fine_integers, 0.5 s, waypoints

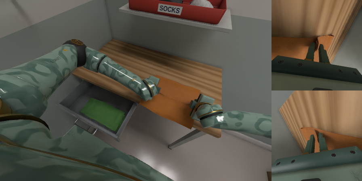R 530 -138 823, 71 0 -71, -71 1 -71, 14. L 536 95 823, 70 -3 -71, 71 -2 70, 14. Base. Head 26 54. Camera 157 32 1301, 52 25 -81, 44 -90 0
52977,-13828,82340,-17451,17725,-7239,1389,53629,9476,82343,17903,17332,7044,1428,0,0,0,4503,9494

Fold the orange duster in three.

52557,-13760,82909,-17386,17809,-7268,2189,53146,9422,82874,17902,17323,7045,2154,0,-1,-3,4512,9486
